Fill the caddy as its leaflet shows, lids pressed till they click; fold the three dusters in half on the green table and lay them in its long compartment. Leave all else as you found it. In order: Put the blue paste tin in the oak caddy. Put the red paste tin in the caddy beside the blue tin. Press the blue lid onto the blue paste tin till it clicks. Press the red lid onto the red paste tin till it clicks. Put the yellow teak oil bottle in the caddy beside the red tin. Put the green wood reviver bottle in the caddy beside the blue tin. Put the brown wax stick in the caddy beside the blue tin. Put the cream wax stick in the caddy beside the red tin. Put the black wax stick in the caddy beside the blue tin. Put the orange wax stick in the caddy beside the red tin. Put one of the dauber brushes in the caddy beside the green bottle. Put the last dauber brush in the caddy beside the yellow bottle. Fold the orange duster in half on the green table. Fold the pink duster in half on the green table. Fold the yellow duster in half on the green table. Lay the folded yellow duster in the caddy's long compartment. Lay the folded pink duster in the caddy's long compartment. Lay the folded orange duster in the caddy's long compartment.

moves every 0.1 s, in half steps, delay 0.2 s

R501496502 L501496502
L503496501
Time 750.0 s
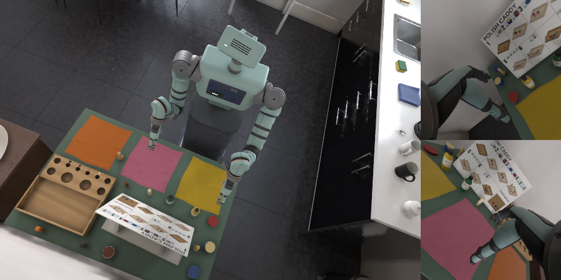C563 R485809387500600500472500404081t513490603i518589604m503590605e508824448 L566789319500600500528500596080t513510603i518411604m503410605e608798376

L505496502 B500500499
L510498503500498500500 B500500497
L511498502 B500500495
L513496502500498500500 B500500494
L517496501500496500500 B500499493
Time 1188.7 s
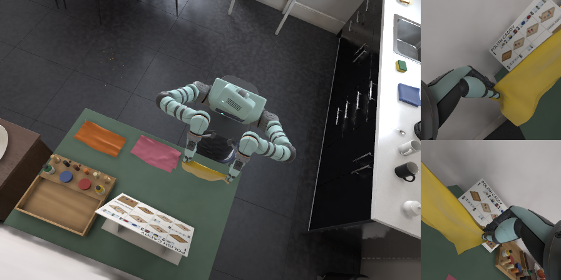C563 R523781352493598481466480408000t513532605i518541605m502538605e492781431 L571781335493598481533520592000t514465606i519455606m507456607e648779372

B516456501
B517451501
B518447501
B520443501
B521440501
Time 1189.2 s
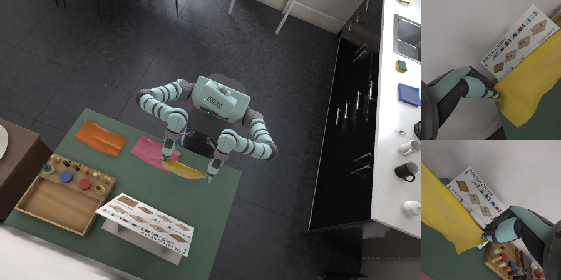C563 R500781353493598481467480408000t513532605i518541605m502538605e468781431 L549781335493598481533520592000t514465606i519455606m507456607e624779373

B522437502
B523436502
B524435501
B524433501
B524432502
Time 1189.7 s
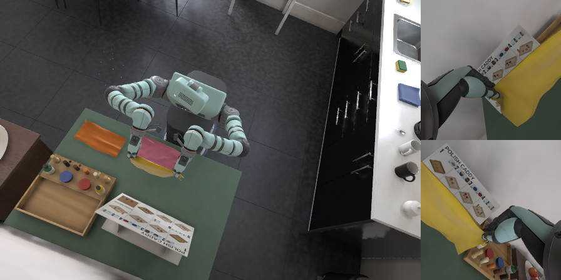C563 R461781353494598481467480408000t513532605i518541605m502538605e432781431 L509781336493598481533520592000t514465606i519455606m507456607e589779373

B523434502
B523434501
B523436501
R503496501 B522438502
B521440502
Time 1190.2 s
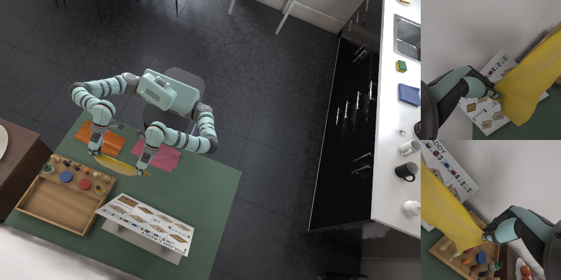C563 R422781353494598481468480408000t513532605i518541605m502538605e393781431 L471781336494598481532520593000t514465606i519455606m507456607e550779374

B520443501
B519447501
B517451501
B516456501
B514461501
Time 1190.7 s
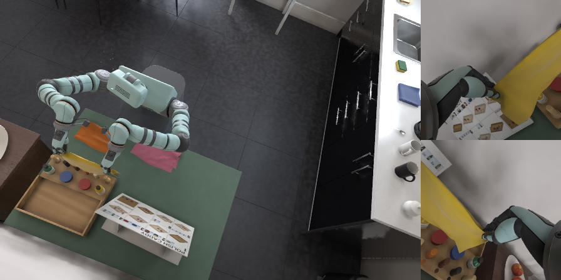C563 R389781352494598481468480407000t513532605i518541605m502538605e359781430 L438781336494598481532520593000t514465606i519455606m507456607e516779374

B512466501
B510471501
B508478501
B506484501
B504489500
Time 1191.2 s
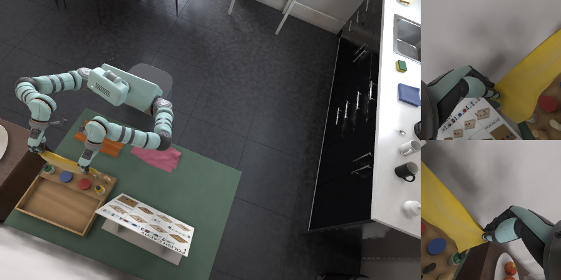C563 R369781352494598481469480407000t513532605i518541605m502538605e337781429 L417781336494598481531520593000t514465606i519455606m507456607e494779374

hold
hold
hold
hold
hold
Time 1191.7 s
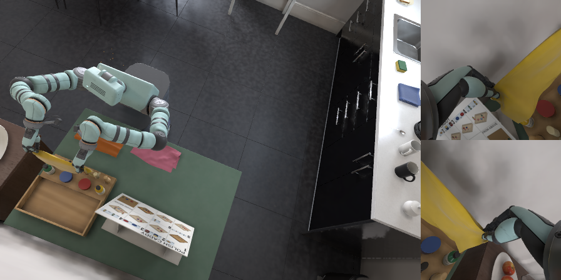C563 R366781352494598481469480407000t513532605i518541605m502538605e332781429 L414781335494598481531520593000t514465606i519455606m507456607e489779374

hold
hold
hold
hold
hold
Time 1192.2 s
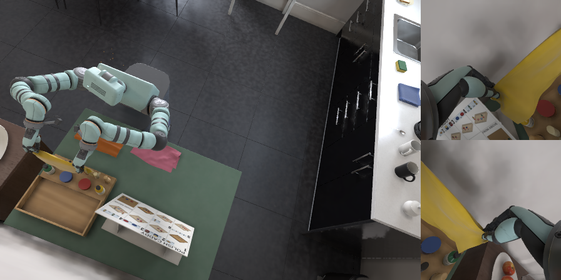C563 R366781352494598481469480407000t513532605i518541605m502538605e332781429 L414781335494598481531520593000t514465606i519455606m507456607e489779374

hold
hold
hold
hold
hold
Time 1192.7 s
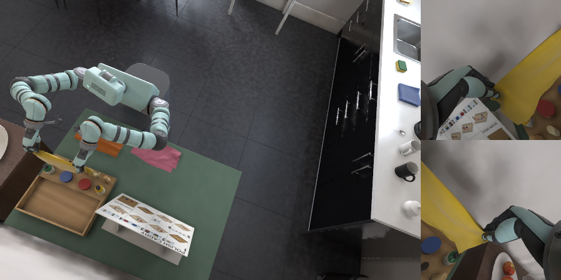C563 R366781352494598481469480407000t513532605i518541605m502538605e332781429 L414781335494598481531520593000t514465606i519455606m507456607e489779374

hold
hold
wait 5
R498498494 L498498494
R496498482 L496498482
R492500465502500499500 L492500465502500499500
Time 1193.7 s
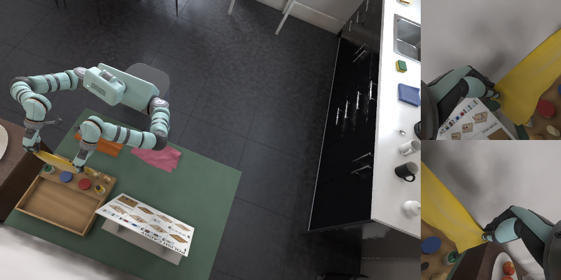C563 R366781352494598481469480407000t513532605i518541605m502538605e332781429 L414781335494598481531520593000t514465606i519455606m507456607e489779374

R487502449502502499500 L487502449
R485504444502502499500 L485504444502502499500
R486508446 L486508446
R488518453500502500500 L488518451500500500500
R489532461501502502500 L490530459500500500500
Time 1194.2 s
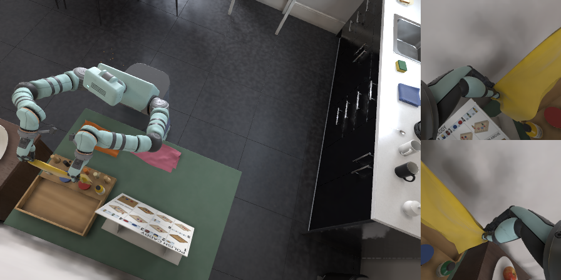C563 R363782340495598483468482407000t513532605i518541605m502538605e338782423 L411782324494598483532518593000t514465606i519455606m507456607e482781373

R493544475501500502500 L493544473
R498552488500500500500 L495554487500500500500
R499556498 L499556496502500499500
R501558504502500499500 L501558502
R499558504 L501558504
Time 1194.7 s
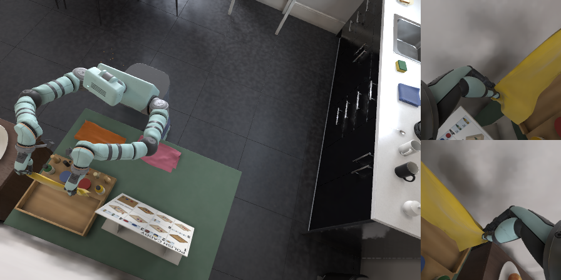C563 R360791331494599485467484407000t513532605i518541605m502538605e340788418 L409791314495599484532516593000t514465606i519455606m507456607e479788370

R501556504 L503556503502500499500
R501550504501500497500 L501550504
R501542504 L501542504502500499500
R501528504502500499500 L501530504
R501516502 L501516504
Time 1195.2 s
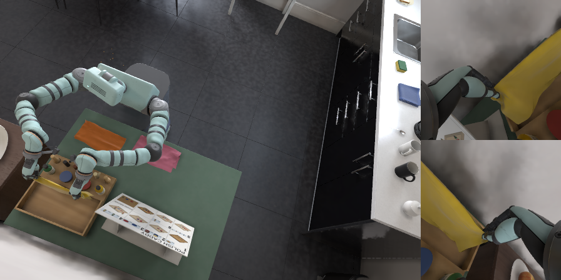C563 R360809331495599486467485407000t513532605i518541605m502538605e333797419 L409809314495599486532515593000t514465606i519455606m507456607e484796366

R501506502 L503506503
hold
R501496504
hold
hold
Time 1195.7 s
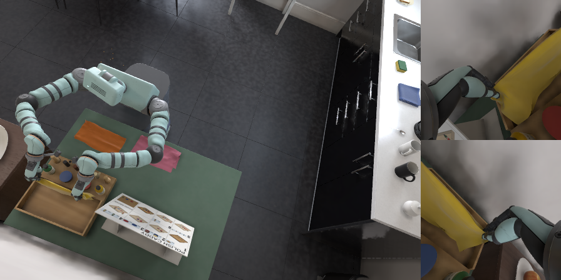C563 R360814331495599486467486407000t513532605i518541605m502538605e332799419 L409814314496599486533514593000t514465606i519455606m507456607e486798366

hold
hold
hold
hold
R501502502502500499500 L499502503502500499500
R498512501 L498512501
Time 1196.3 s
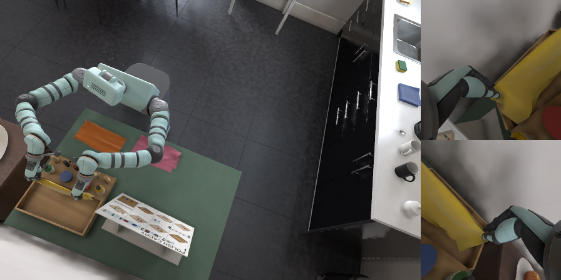C563 R360814331495599487467486407000t513532605i518541605m502538605e332799419 L409814314496599486533514593000t514465606i519455606m507456607e485798366

R496524495502500499500 L496524493503500501500
R494532487504498499500 L493532486504502501500
R492530477 L492532477
R490526472502500499500 L490526472502500499500
R488524472 L490524472
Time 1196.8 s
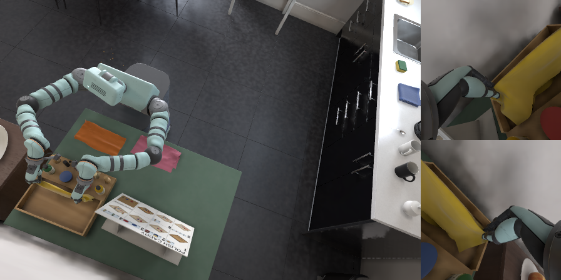C563 R359820329496599489467488406000t513533605i518541605m502538605e332802418 L408820312496599489533512594000t514465606i519455606m507456607e484801365

R490526472 L490524472
R490526472500500500500 L488526472500500500500
R488528472 L490528472
R491528474500500500500 L491528474500500500500
R491528474 L492528475
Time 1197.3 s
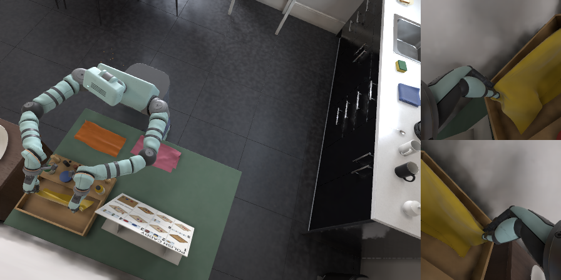C563 R356829319497600491468490406000t513533605i518541605m502538605e337807413 L404829302496600491533510594000t514465606i519455606m507456607e478806364

R492530475500500500500 L492530475500498500500
R492530477 L492530475
R490530476502500499500 L490530476502500499500
R490530476 L490530478
R494528481 L494528481
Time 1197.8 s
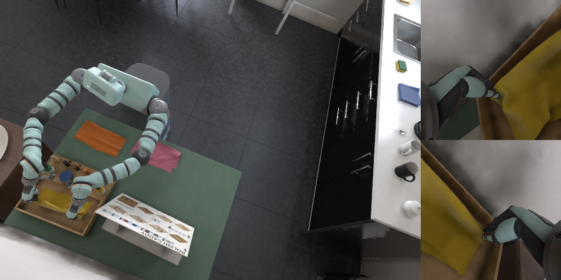C563 R353838311497600492467492406000t513533605i518541605m502538605e343811409 L401838294497600493533508594000t514465606i519455606m507456607e470810365

R495522487500500500500 L495524485500500500500
R497514492 L497514492
R499508498 L499506498
R501502502 L503502503
hold
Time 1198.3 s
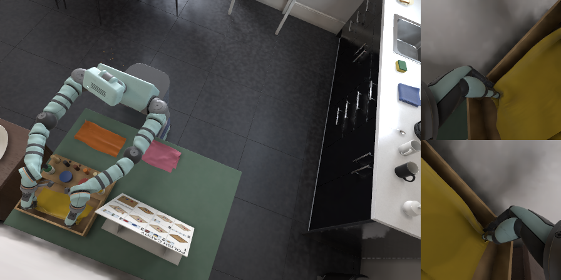C563 R351845306498600494468493406000t513533605i518541605m502538605e352814405 L399845289497600494533507594000t514465606i519455606m507456607e460813368

hold
L502498506
hold
hold
hold
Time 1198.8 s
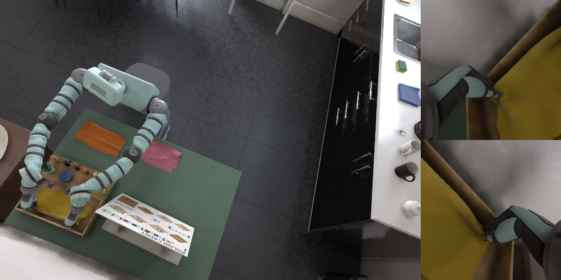C563 R351845305498600493468493406000t513533605i518541605m502538605e353814404 L399846288497600494533507594000t514465606i519455606m507456607e459813368

hold
R501498508 L505496509
R499498511 L504496511
L503498509
hold
hold
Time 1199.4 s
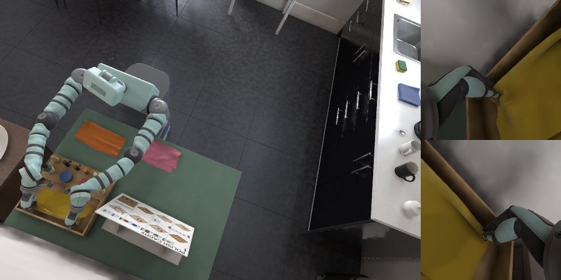C563 R351845306498600493467493406000t513533605i518541605m502538605e352814405 L399845289497600494533507594000t514465606i519455606m507456607e460813368

Rt503525488i497483491m502495496 Lt503470486i497518491m497511493
Rt501512495i499495497m501503499 Lt501486494i498507496m497503496
Rt500497499i500510501m500513501 Lt499505498i499494499m498492498
Rt500490499i500514500m499515500 Lt499512499i499490499m499489499
Rt500488500i499514499m499515500 Lt500514499i500489499m499488500
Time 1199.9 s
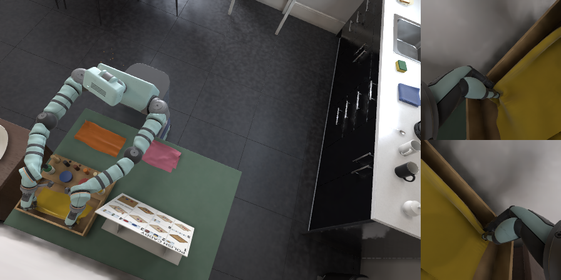C563 R351846306498600493468493406000t513533605i518541605m505540605e352814405 L399845289497600494533507594000t513465606i519454606m504456606e460813367

Rt500491500m500511500 Lt500510500i500493500
Rt500497500i499503500m500511501 Lt500504500
Rm500510502 Lm500495501
R501500502502500499500m500511503 Li500501500m500495501
Rm500511503 Lm500494501
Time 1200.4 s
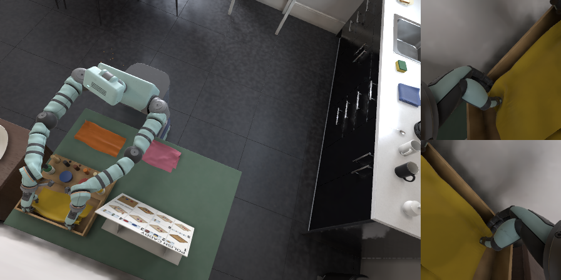C563 R351845306498600493467492406019t513522604i518557605m504552603e352814405 L399845290497600493533507594020t513477604i518444605m503446604e460813368

Rm500512503
Rm500512503 Lm500494502
Rm500513503
Lm500494502
Rm500513502
Rm500514502 Lm500494501
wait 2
R499496503m500515503 L503494501
R501488502 L503486501501500497500
R501474502 L503474501m500494501
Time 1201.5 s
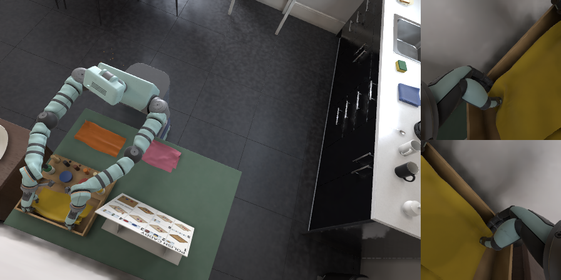C563 R351845306498600493467493406020t513523604i517556605m504554605e352814405 L399845290497600493533507594020t513478604i518445605m504445605e460814368

R501464502m500514502 L503464503
R499462504 L504462505
R503466508m500503500 L504466507m500502500
R503472509m500493498 L505474509m500505499
R501482510m500489498 L505482509
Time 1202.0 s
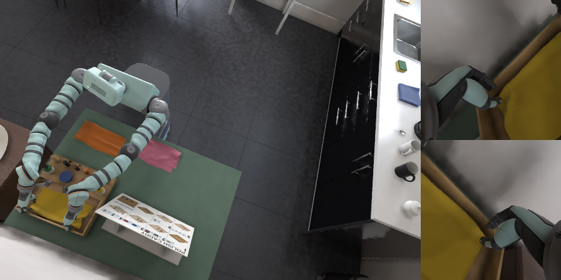C563 R351838305498600494467494406027t513523604i517556605m504568607e356810404 L399838288498600494533506594023t513478604i518445605m504439606e455809370

Rm500491498
Rm500495499
Lm500501500
Rm500499500
R503496509
hold
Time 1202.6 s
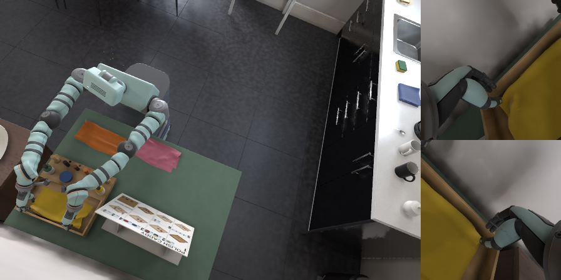C563 R351835305498600494467494406021t513523604i517556605m504556605e359807404 L399835288498600494533506594021t513478605i518445605m504444605e452806372

R502492512t500495500i500505500m500505500 L506492513t500504500i500495500m500495500
R503484516 L508484516
R508466525 L510466524
R512442534 L514444533
R512430542e475470515 L517432543e539472489
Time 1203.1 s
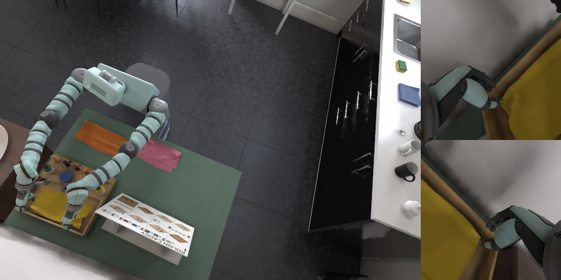C563 R351834306498600494467494406025t513521604i517558605m504558605e357807404 L399834289498600494533507594024t512479605i518442605m504442605e455806370

R514430548500502500500 L519430549
R519438555 L519438557
R519452563502500499500 L522452564
R520468571 L524466570
R522480577 L523480574
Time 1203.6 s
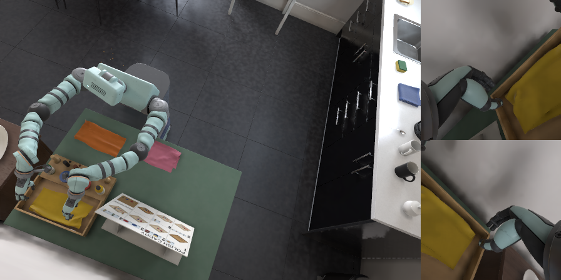C563 R354818315497600493467492406031t513518604i517561605m504561605e346800410 L403819298498600493533507594029t512482605i518440605m504439605e469800367

R523488579 L525488578504500499500
R523490579504500499500 L525492578
R523492579 L525492578
R523494579504498499500 L525494578
R523494579 L525494578504500499500
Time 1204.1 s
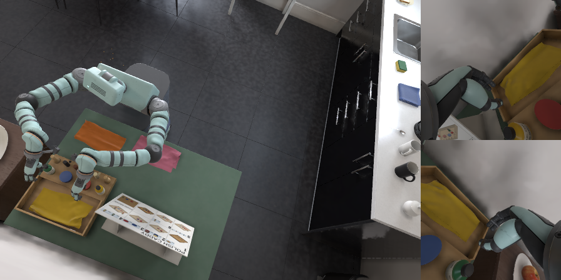C563 R360812335497600493467492406031t513518604i517561605m504561605e331798420 L409812318498600493533507594029t512482605i518440605m504439605e485797366

R523492579 L525492578
R523492573504500499500 L523492574
R520494565 L521492567504498501500
R516494552 L516494552
R510496535504500499500 L508494535504500499500
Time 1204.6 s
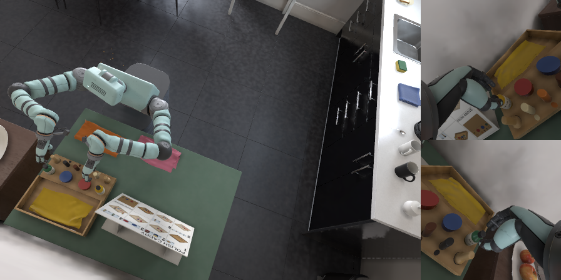C563 R367811358497600494467493406031t513518604i517561605m504561605e323794430 L416811341498600493533507594029t512482605i518440605m504439605e497792369

R506496519 L504496518
L503496508
hold
hold
hold
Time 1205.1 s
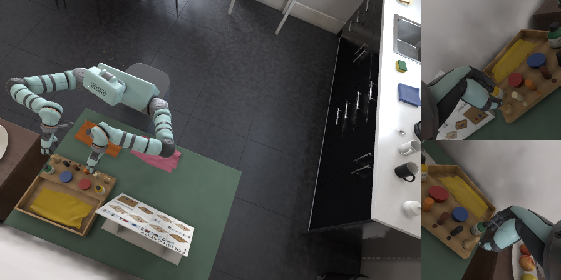C563 R369811366498600495467495406031t513518604i517561605m504561605e321791434 L419811349499600495532505595029t512482605i518440605m504439605e499789370

hold
R502496499 L498496501
L497496499
hold
hold
R501496502
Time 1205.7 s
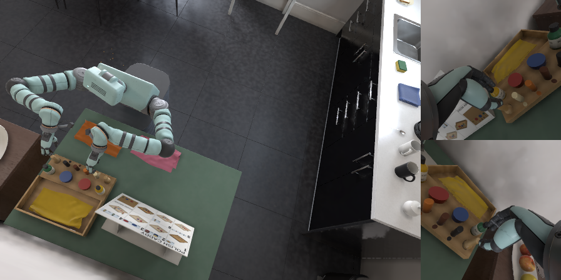C563 R369811366498600496467495406031t513518604i517561605m504561605e321791434 L418811349499600495532505595029t512482605i518440605m504439605e499789370

hold
B499501500
B495506500
B488514500
B482521499
B476528499
B471534499
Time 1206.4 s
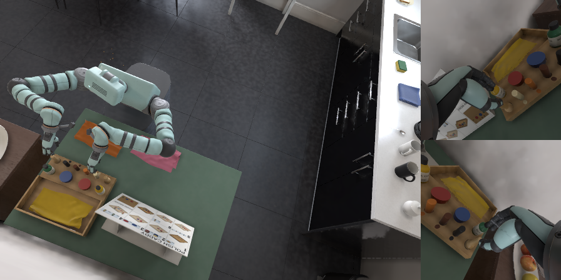C563 R371811367498600496467495406031t513518604i517561605m504561605e325791435 L421811350499600496532504595029t512482605i518440605m504439605e503788372

B467539499
B463544499
B460547499
B458549499
B456551499
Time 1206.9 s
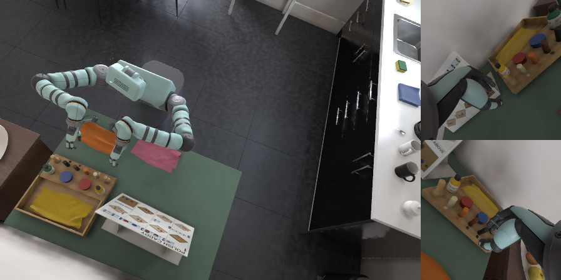C563 R396811377498600496467495406031t513518604i517561605m504561605e349791445 L445811359499600495533505594029t512482605i518440605m504439605e526788381

B456551499
B458550499
B460547499
B463543499
B467539499
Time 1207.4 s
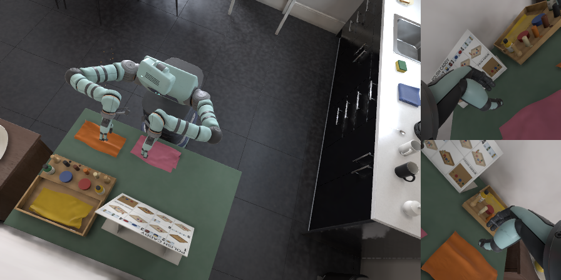C563 R430810390498600495467495406031t513518604i517561605m504561605e383791459 L479811373498600495533505594029t512482605i518440605m504439605e560789394

B471534499
B476528499
B482521499
B488514500
hold
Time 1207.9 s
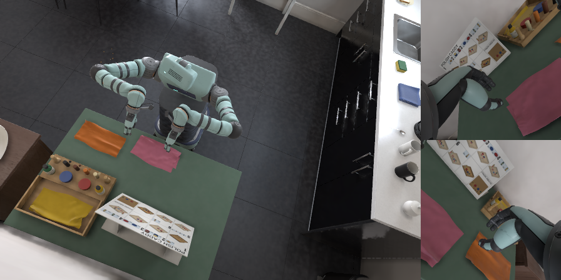C563 R455810400497600496466495406031t513518604i517561605m504561605e408791469 L504811382498600495533505594029t512482605i518440605m504439605e584789403

hold
hold
hold
hold
hold
